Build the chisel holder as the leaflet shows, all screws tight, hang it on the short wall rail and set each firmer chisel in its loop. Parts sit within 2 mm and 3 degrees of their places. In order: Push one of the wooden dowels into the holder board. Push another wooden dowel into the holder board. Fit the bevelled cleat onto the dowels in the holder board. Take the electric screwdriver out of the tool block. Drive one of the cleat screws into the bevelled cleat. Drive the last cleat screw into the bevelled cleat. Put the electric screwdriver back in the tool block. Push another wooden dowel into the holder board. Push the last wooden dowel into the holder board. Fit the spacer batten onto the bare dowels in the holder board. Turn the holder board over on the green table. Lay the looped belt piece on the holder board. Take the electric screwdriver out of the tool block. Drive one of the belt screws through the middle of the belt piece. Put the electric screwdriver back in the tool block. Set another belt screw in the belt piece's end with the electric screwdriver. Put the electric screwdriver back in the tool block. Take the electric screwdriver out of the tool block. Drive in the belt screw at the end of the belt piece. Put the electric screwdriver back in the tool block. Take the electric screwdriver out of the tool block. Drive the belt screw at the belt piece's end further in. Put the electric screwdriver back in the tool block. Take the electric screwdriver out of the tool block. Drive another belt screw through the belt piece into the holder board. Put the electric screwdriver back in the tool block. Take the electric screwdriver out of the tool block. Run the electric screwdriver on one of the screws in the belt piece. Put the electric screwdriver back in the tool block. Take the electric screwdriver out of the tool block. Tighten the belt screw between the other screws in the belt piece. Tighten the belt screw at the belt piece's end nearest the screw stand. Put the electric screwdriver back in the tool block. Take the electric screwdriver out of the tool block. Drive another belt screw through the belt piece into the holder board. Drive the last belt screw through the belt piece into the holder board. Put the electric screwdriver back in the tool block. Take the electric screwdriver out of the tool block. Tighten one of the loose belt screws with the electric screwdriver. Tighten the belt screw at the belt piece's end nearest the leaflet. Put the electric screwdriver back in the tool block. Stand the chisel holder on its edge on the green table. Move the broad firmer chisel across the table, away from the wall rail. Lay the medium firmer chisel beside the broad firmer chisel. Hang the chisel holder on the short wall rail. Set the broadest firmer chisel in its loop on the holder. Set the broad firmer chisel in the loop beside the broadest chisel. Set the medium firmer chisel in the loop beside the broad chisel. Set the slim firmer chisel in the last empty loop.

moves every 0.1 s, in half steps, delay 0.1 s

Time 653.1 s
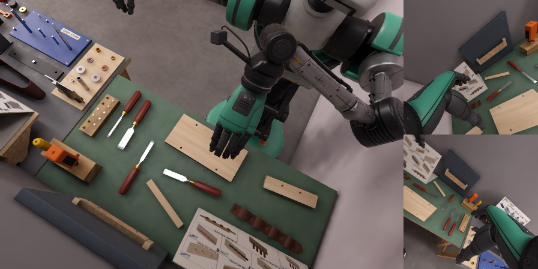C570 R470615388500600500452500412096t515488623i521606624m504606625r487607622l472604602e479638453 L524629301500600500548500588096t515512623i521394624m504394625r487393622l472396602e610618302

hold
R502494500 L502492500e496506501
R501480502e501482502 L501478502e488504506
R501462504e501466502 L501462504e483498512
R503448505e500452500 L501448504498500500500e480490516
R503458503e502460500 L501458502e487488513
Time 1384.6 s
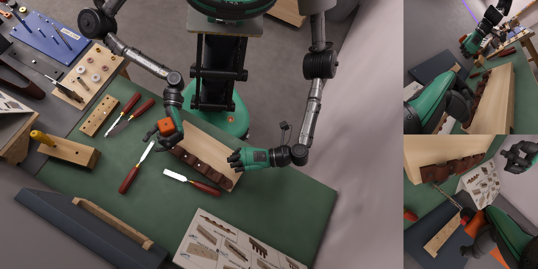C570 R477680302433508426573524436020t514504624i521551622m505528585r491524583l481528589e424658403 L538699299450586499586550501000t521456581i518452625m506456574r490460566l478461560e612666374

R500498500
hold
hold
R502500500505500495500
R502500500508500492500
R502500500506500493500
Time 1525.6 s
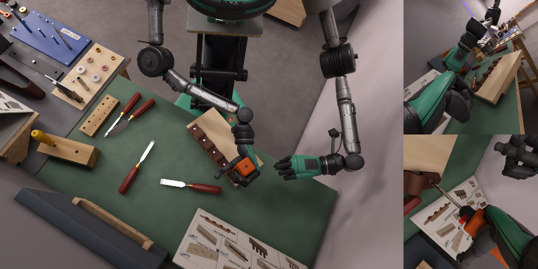C570 R536683273441516421580522444023t516489622i514529590m505526582r492524579l482527582e474660369 L578699293450587499587550502000t521456581i518452624m506456574r490460566l478461560e622658372

hold
hold
hold
R502498500
R502494500
R502490500
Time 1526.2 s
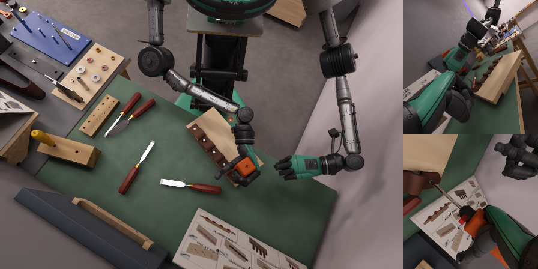C570 R536683273440515421580522444022t517491623i514529590m505526582r492524579l482527582e475659369 L578699293450587499587550502000t521456581i518452624m506456574r490460566l478461560e622657372

R501482502
R500470500
R500460500e494484490
R498456500e493482488
R500458502
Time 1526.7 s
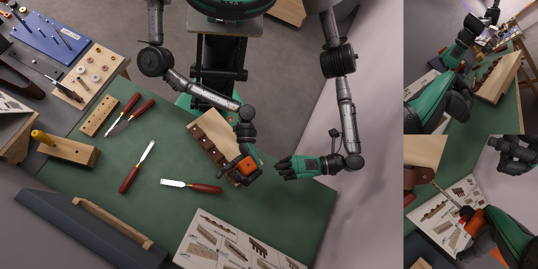C570 R536677273440515421580521443022t517491623i514529590m505526582r492524579l482527582e474658367 L578699293450586499586550502000t521456581i518452624m506456574r490460566l478461560e622657372

R498474501
hold
hold
R500498500
R502498500502500499500
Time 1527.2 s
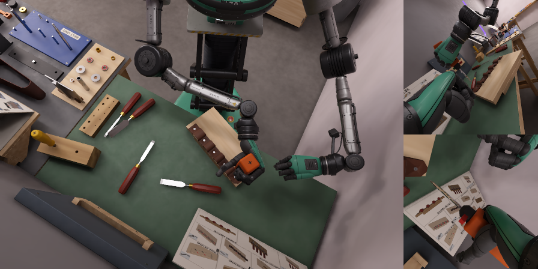C570 R536672273440515422579521443023t516489622i514529590m505526582r492524579l482527582e473656366 L578699293450586499586550502000t521456581i518452624m506456574r490460566l478461560e622657372

hold
hold
hold
R470500540500486500500 L478502515500486500500
R442502581500472500500 L454502532500470500500
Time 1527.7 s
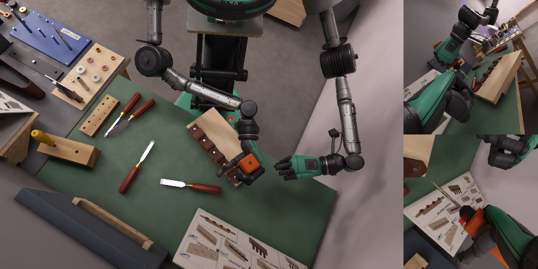C570 R536672274441516421580521444022t517491623i514529590m505526582r492524579l482527582e473656366 L578699293450587499586550503000t521456581i518452624m506456574r490460566l478461560e622657372

R427504604500464500500 L443500544500462500500
R428500607498464500500e354490565 L440498546498462500500e545528588
R431502605500464500500e360474572 L445502545498462500500
R431502601500464500500e368462582 L445504543500462502500
R434504600500464502500e378450593 L445502541500462502500
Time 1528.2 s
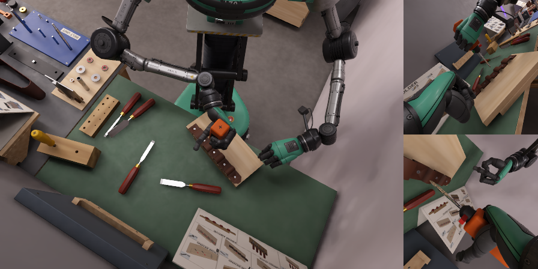C570 R519673299469515406594520472021t517491623i514529590m505526582r492524580l482527583e438656381 L564700303454587482582549531000t521456581i518452624m506456574r490460566l478461560e633666392

R435506596500466502500e395442597 L445504541500462502500
R449514577500474500500e428452582 L446500539500464502500
R465530554502482500500 L446502539500466502500e500512537
R483526529502490500500 L446500537500468502500e463548553
L444502536500466502500e421578574
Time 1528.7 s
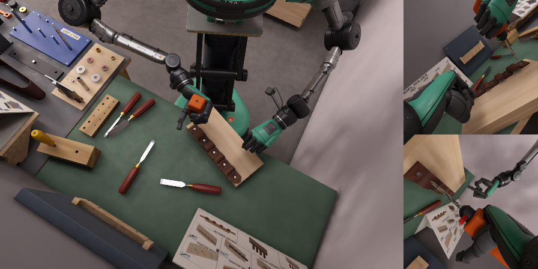C570 R507677319491514401598521494023t516490622i514529590m505526582r492524580l482527583e415645403 L550701313461587469567550555000t521456581i518452624m506456574r490460566l478461560e638667405

R500502502 L447502535498462500500e387586589
L447502535499462498500e364574598
L461502526500470498500e386548574
L483502512500484498500
hold
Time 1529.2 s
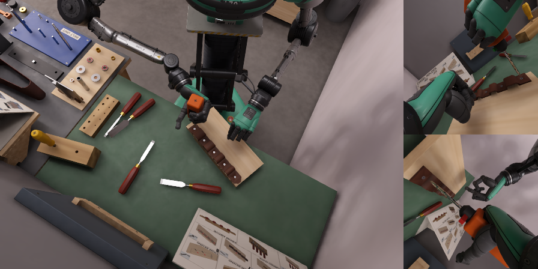C570 R507678319492513401598521495023t516490622i514529590m505526582r492524580l482527583e415645404 L538701321471586459549551571000t521456581i518452624m506456574r490460566l478461560e612684426

hold
hold
hold
hold
hold
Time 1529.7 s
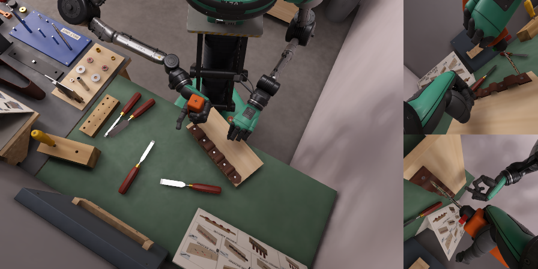C570 R507678319492514401598521495022t517491623i514529590m505526582r492524580l482528583e415645404 L538701320472586458548550572000t521456581i518452624m506456574r490460566l478461560e610685427

R500500500
R499506498500500502500 L500500500
R497514497
R497514497
R498510500
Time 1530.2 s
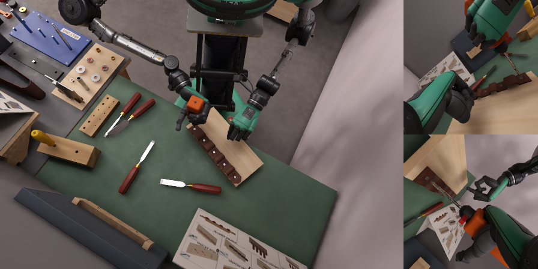C570 R507680318492513401597522495021t517491623i514529590m505526582r492524580l482528583e415645405 L538702320472587458549550572000t521456581i518452624m506456574r490460566l478461560e610685427

hold
hold
hold
hold
hold
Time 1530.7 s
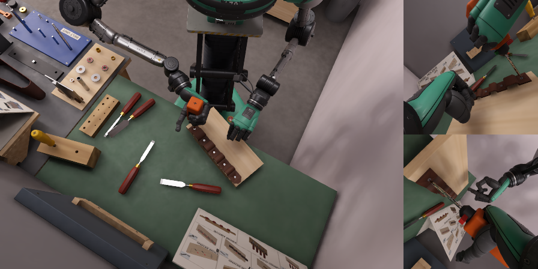C570 R507681318492513401597522495023t516490622i514529590m505526582r492524580l482528583e415646405 L538701320472586458549550572000t521456581i518452624m506456574r490460566l478461560e610685427

hold
R500500500
R500502500
R500504500
R500504500
R501504502
R500504502
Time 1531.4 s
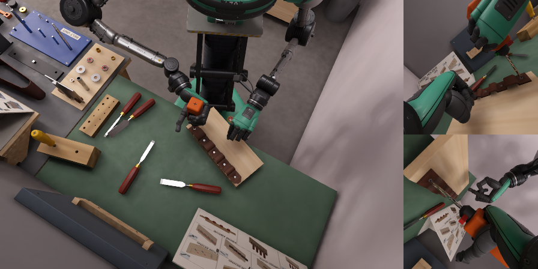C570 R507682318492513401597522495022t517491623i514529590m505526582r492524580l482528583e415647405 L538701321472586458549550572000t521456581i518452624m506456574r490460566l478461560e610685427

hold
R500504500
hold
hold
hold
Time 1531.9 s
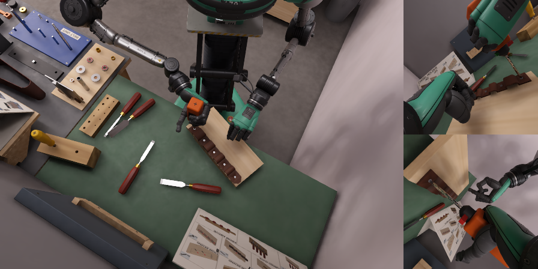C570 R507682318492513401597522495022t516491623i514529590m505526582r492524580l482528583e415647405 L538701321472586458549550572000t521456581i518452624m506456574r490460566l478461560e610685427

hold
hold
R498504501
R498506501
hold
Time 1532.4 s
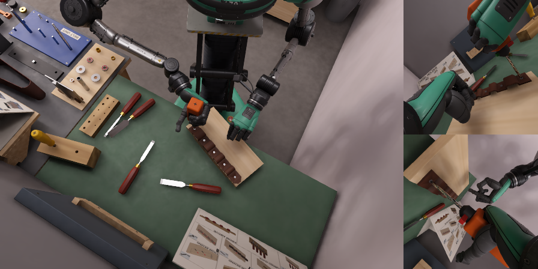C570 R507682318492513401597522495023t516489622i514529590m505526582r492524580l482528583e415647405 L538701321472586458549550572000t521456581i518452624m506456574r490460566l478461560e610685427

hold
hold
hold
hold
R498506500
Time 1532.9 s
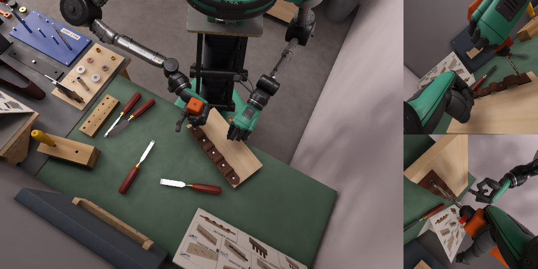C570 R507682318493513401598522496023t516490622i514529590m505526582r492524580l482528583e415647405 L538701321472586458549550572000t521456581i518452624m506456574r490460566l478461560e610685427

R498508500
hold
hold
hold
R498508501
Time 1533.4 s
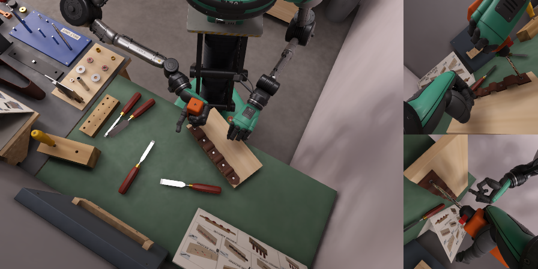C570 R507682318493514401598521496022t517491623i514529590m505526582r492524580l482528583e415647405 L538701321472586458549550572000t521456581i518452624m506456574r490460566l478461560e610685427

hold
hold
R498514501
R498516501
R498510501
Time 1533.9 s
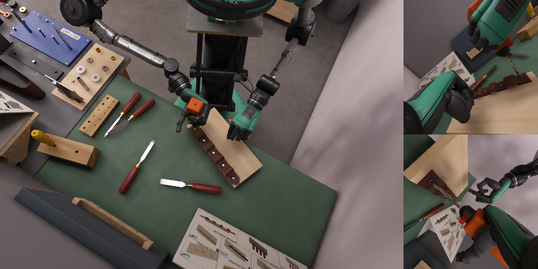C570 R507682318493514401598522496023t516489622i514529590m505526582r492524580l482528583e415647405 L538701321472586458549550572000t521456581i518452624m506456574r490460566l478461560e610685427

R498502500
R497500497
R497498497
hold
hold
